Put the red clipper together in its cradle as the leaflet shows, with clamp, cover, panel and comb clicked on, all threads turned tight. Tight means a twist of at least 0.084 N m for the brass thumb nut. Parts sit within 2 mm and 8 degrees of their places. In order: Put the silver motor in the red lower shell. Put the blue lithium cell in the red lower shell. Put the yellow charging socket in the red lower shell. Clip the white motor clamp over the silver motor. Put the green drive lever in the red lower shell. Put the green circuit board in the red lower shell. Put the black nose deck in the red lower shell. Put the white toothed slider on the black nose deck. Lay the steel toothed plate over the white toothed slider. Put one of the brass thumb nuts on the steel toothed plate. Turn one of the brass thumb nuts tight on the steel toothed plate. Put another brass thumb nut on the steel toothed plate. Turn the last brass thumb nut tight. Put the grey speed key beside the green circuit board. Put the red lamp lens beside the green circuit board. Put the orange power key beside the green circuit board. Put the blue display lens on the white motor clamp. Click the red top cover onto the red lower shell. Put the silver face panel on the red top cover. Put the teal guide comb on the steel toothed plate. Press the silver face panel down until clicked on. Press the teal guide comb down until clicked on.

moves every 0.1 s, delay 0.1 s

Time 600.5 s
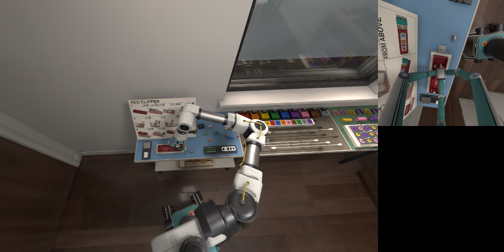C559 R472731352475597497465488407021t500482699i516509700m488507699e577672345 E478560

R484519501t500505499i494493498m501498500
R493514499
hold
Rt500506498i493493497
hold
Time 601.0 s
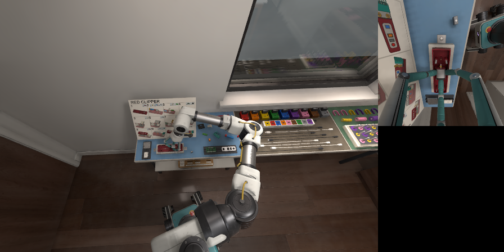C559 R468737352473596497458486410022t500481699i516509700m487507699e575675345 E478560

hold
R499499499t500505499i494494498m502499499
R499500499
R499502499500501500500
R499505499m501499500
